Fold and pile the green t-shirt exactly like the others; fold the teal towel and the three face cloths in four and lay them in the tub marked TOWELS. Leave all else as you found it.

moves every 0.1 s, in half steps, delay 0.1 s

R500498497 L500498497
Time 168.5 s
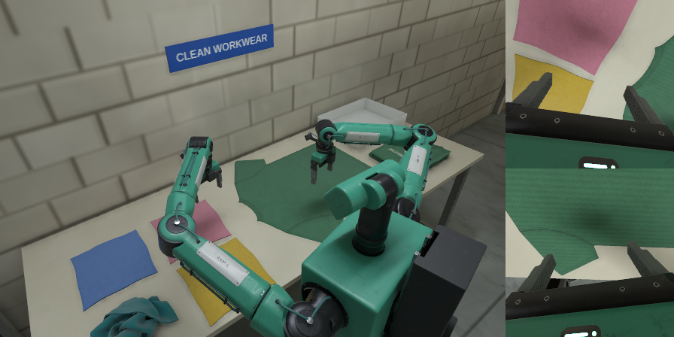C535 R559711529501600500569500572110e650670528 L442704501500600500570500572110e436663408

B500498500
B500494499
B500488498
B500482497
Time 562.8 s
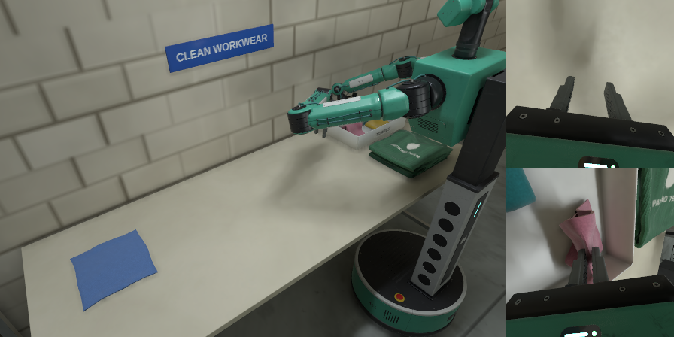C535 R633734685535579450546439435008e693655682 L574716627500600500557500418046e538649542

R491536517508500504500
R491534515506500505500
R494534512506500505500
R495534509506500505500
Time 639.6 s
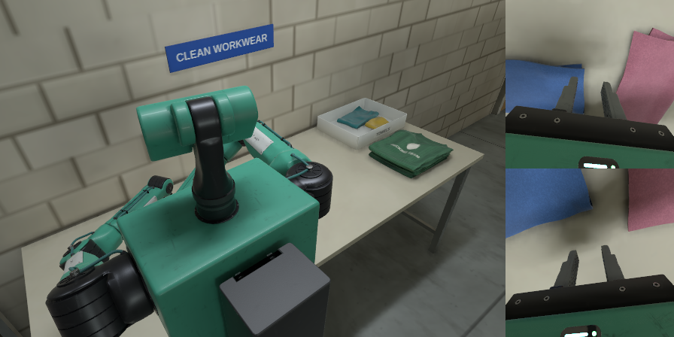C535 R425736450500600500590500543036e482629494 L405736491500600500590500543037e370677401

B500433502
B500434502
B501437502
B501443502
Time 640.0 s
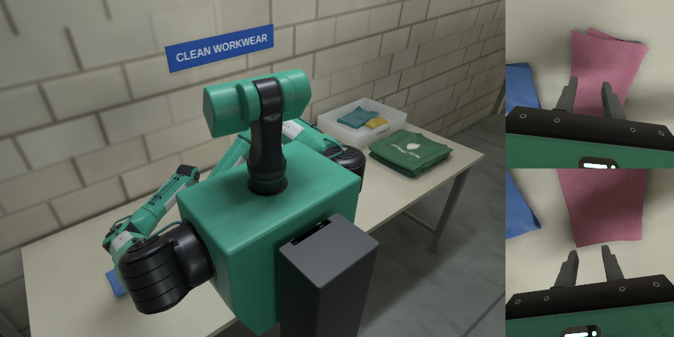C535 R448736466500600500590500544036e505629511 L428736507500600500590500544037e393677417

B501450501
B500458501
B500468501
B500479501
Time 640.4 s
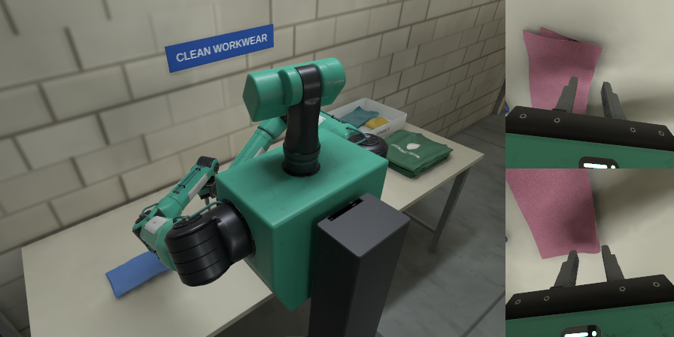C535 R464736478500600500590501544036e522629524 L444736519500600500590500544037e411677429

B500490500
hold
hold
hold
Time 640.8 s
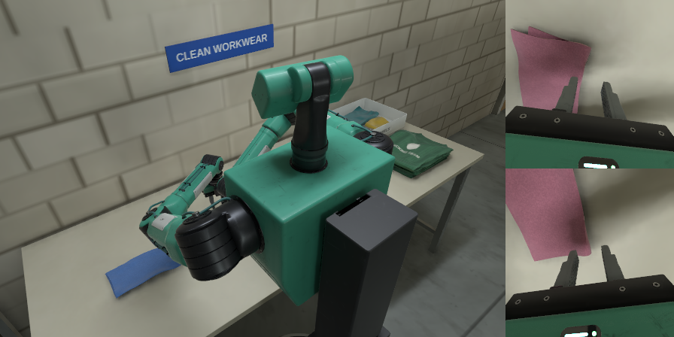C535 R467736480500600500590500544036e526629527 L446736520500600500590500544037e415677432

hold
R500504500496500508500 L500506500
R497508500492500516500 L495514496
R496512498490500523500 L492522496500502500500
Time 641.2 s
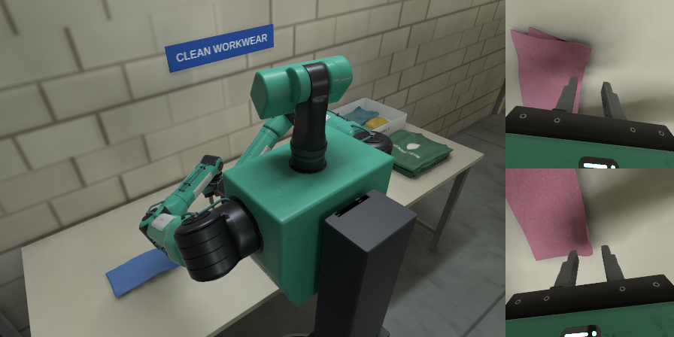C535 R466737480496600498590505544036e527630527 L446737520500600500590500544037e416678432

R494514499487500525500 L490524497
R493516501485500529500 L492526499500502500500
R494518502485500532500 L492528499500502500500
R494518502485500532500 L490530497
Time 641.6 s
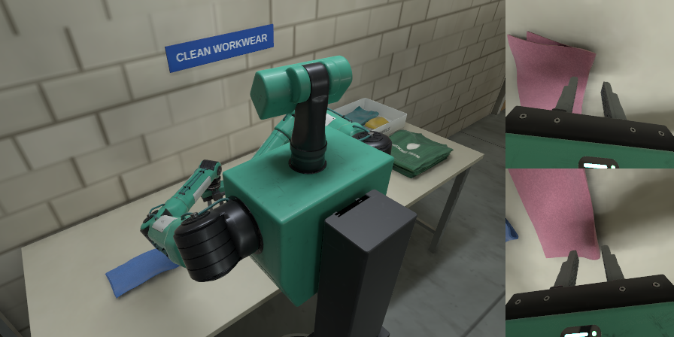C535 R465741480474595486586530542036e542638532 L444744520500600499590500543037e417680431

R493520501485500532500 L490530497501502502500
R494522499485500529500 L493530498
R496526498487500525500 L496528498
R493532498490500520500 L498522497
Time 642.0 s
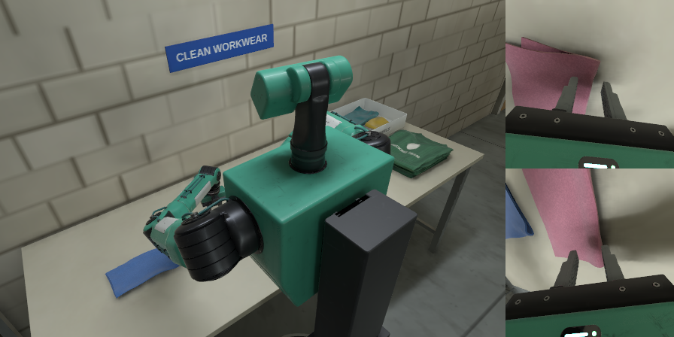C535 R463745480456587477578550539036e552646533 L442750520500600500591501542037e418681431

R493536498495500514500 L498518497
R496522498498500507500
R499506498 L500502497
hold
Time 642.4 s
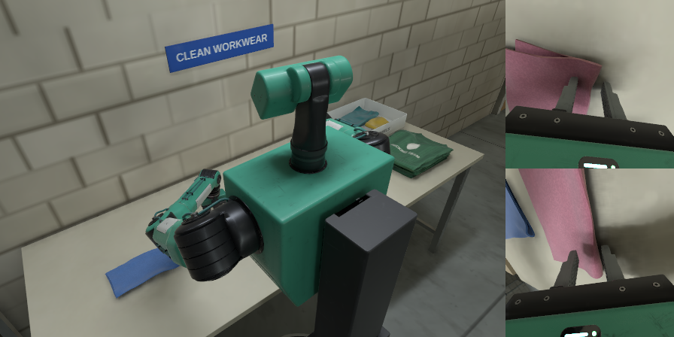C535 R462751480449582474573558537036e557655531 L442753521499600500591501542037e419682431

hold
R500500497500500500497 L500500497500500500497
R500500497500500500496
R500498497500500500497
L500498497502500499497
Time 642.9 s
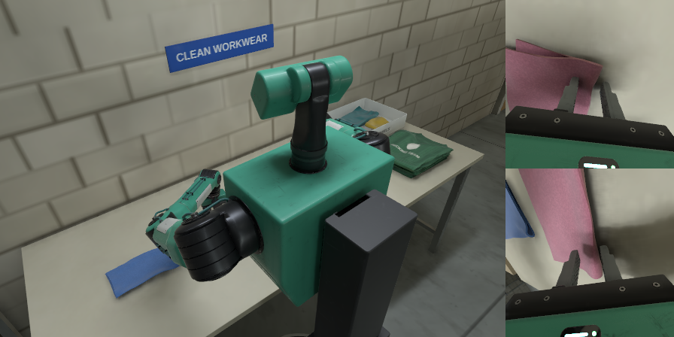C535 R462751480449582474573558537032e557655531 L442753520499600500591501542034e420682431

R500498497500500500497
L500500497500500500497
R500498497500500500497
L502498499500500500497
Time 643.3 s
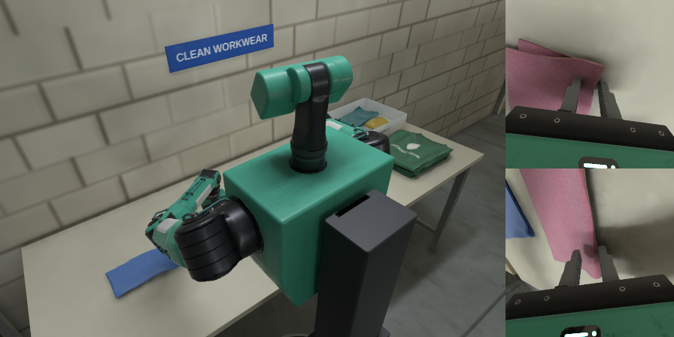C535 R462751480449582473573558537027e557655531 L442753520499600500591501542028e419683431

R500498497500500500497
L500500497502500499497
R500500497502500499497
L500500497500500500497
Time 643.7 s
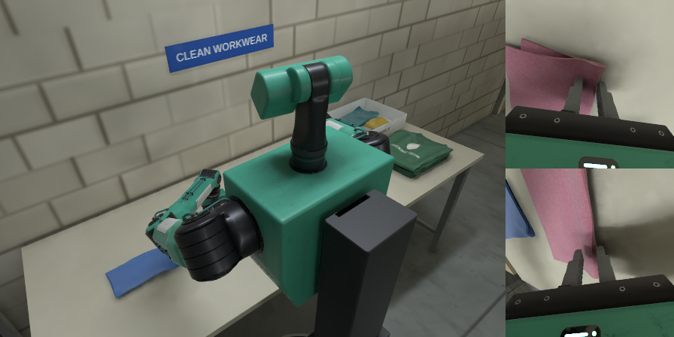C535 R462751480449582473573558536021e557654531 L442753520499600500591500542022e419683431

R500498497500500500497
L500498497500500500497
R502498499500500500497
L499500498500500500497
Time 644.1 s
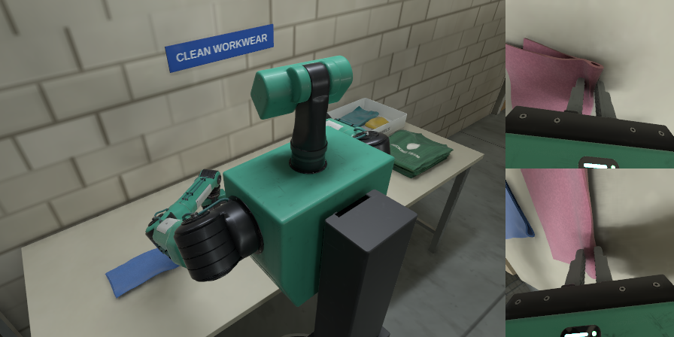C535 R462751480449582474573557537015e557654531 L442753520499600500591501542017e419683431

R500498497500500500497
L500498497500500500497
R500500497500500500497
Re493496501 L499500498500500500497
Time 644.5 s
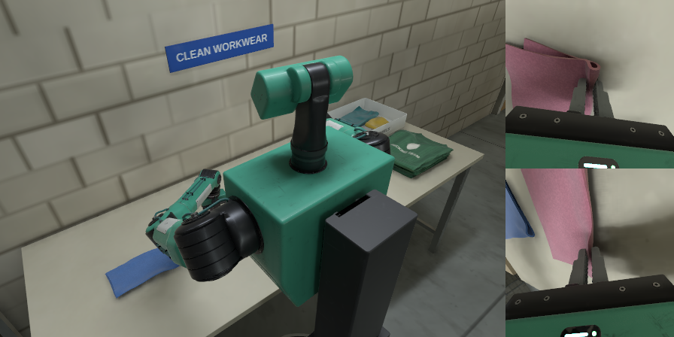C535 R462751480449582473573557537007e557654531 L442753520499600500591501542012e419682431

hold
L500500497500500500497
hold
R500498497501500502508
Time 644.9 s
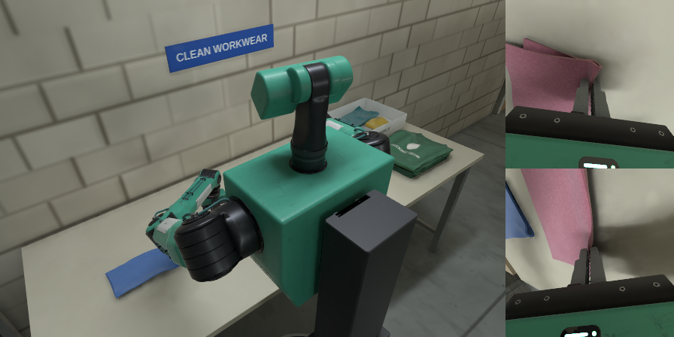C535 R462751480449582473573557537003e557654531 L442753520499600500591501542005e420682431

hold
hold
L500500497502500499508
R500500497
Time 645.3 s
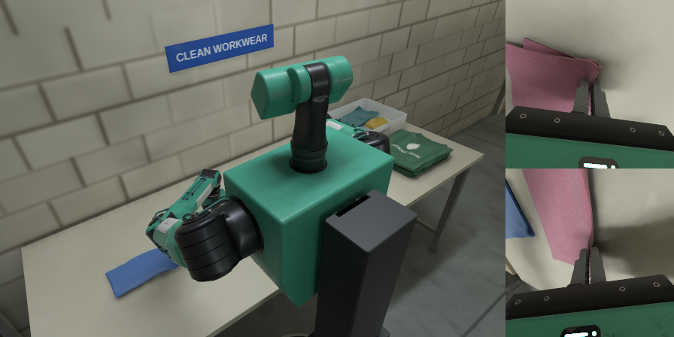C535 R462751480448582474573558537004e557655531 L442753520499600500591501542005e420683431

hold
R502502499
hold
R502500499
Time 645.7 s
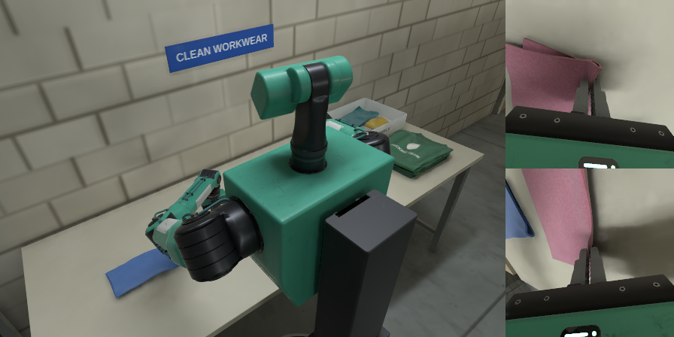C535 R462751480448582474573558537004e557655531 L442753520500600500591500542006e419683431

R502500499
hold
R502500499
R502502499
hold
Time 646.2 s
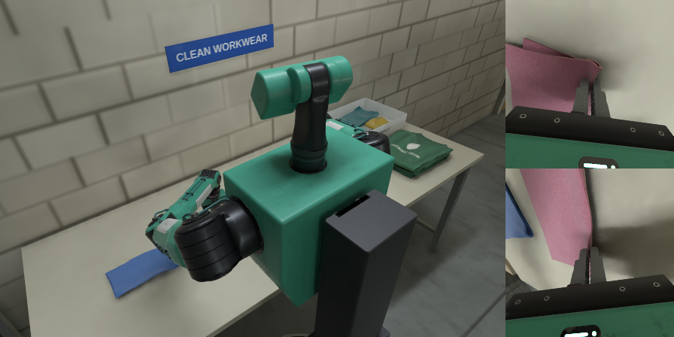C535 R463752480448582474573558537004e558655531 L442753520500600500591500542006e419683431

R503500498
R503500498
hold
R502500499
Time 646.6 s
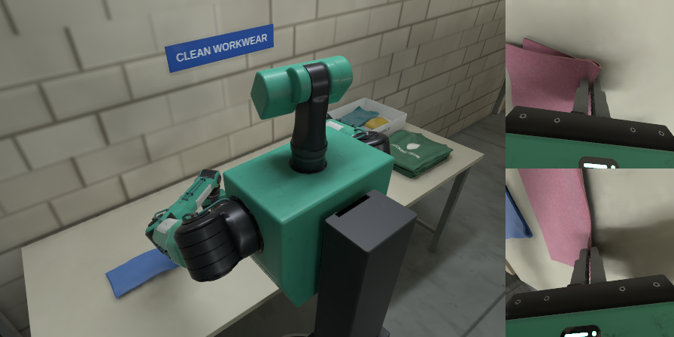C535 R463752480448582474573558537004e558655531 L442753520500600500591500542006e419683431

hold
R502500499
R502502499
hold
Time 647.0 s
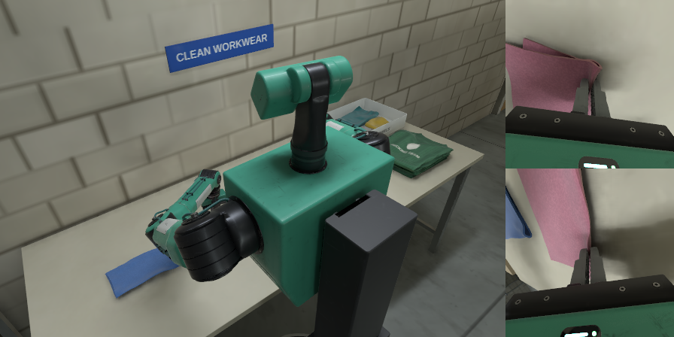C535 R463752481448581474573558537004e558655531 L442753520500600500591500542006e419683431

hold
R500500497
hold
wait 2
R500490497502500493504 L498486497500500500504
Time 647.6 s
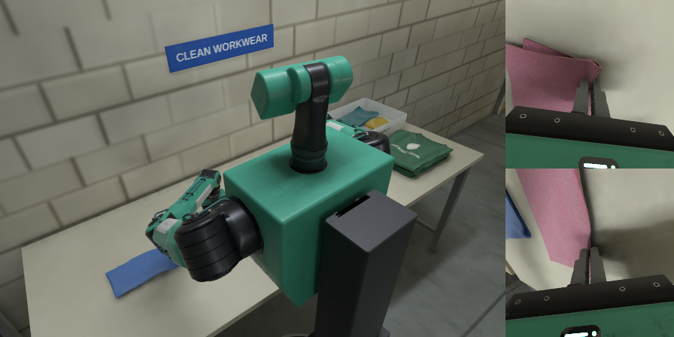C535 R464753481448581474573558537004e558656531 L442753520500600500591500542006e419683431

R499482496506500488500 L498472497
R498474494509500485500e461460505 L498464497500498500504
R498472494508500484500e458456505 L498460494
R499468496509500483500e455450504 L499454496
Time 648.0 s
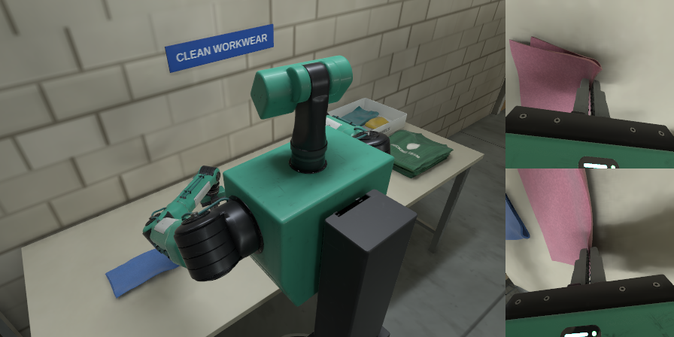C535 R463749480455587477577550539003e554651532 L442748520499600500591501542005e418682430

R499466496510500480500e457450503 L500452497499498498500
R499460496510498480500e453450498 L500450500
R500456497510498480500e455446497 L502448499500496500500
R503450498511498479500e456440496 L504444499e489476509
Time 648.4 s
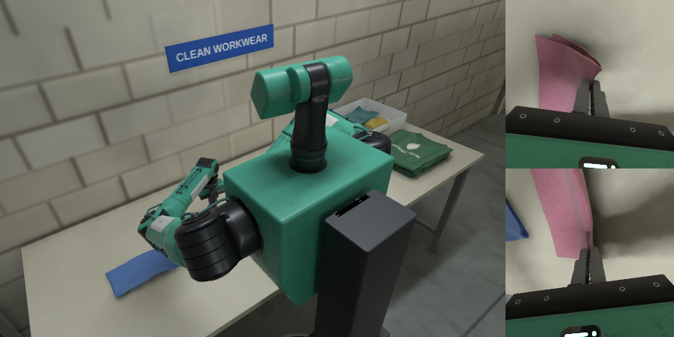C535 R463742481468593484583536542003e546641532 L442738520500600500590500544005e415679431

R506444498511498479500e461438495 L507442502500496500500e491474512
R508440501511498481500e471438495 L508442504500494500500
R512438503509496483500 L511444504500494500500
R516436508509494483500 L516444508502494499500
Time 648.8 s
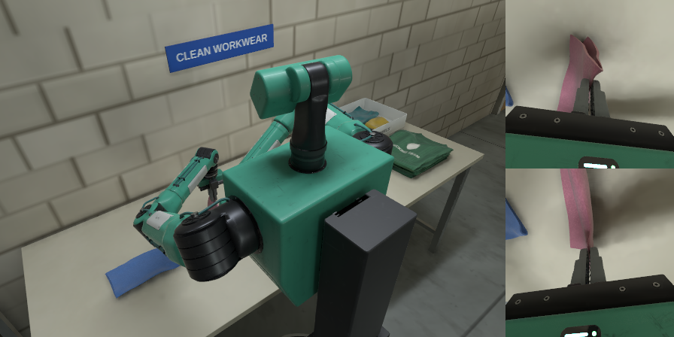C535 R465729481482598491587520545003e538628531 L443726521500600500588500547005e412674432

R521440511509494483500 L521450511500494497500
R528448516509494483500 L525460516502492496500
R534460521509494483500 L529472521504492495500
R541474527511494484500 L534484521504494495500
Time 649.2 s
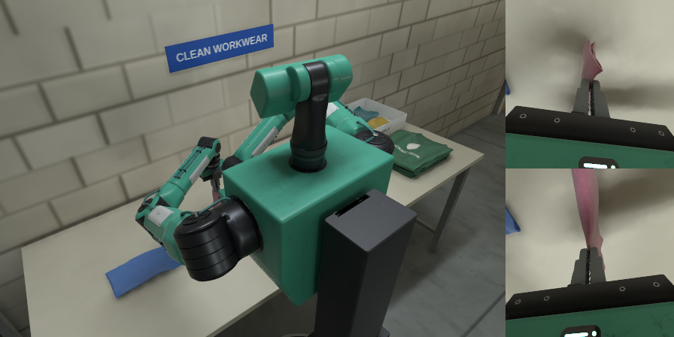C535 R470718485494600497586506550003e537616531 L448717524502600501586498551005e414670435

R543488530509492485500e513474500 L534492521504494495500
R543496530509492488500 L533496523506494495500
R539498528507494489500 L528498519506494495500
R536500523505494491500 L527500515504494495500
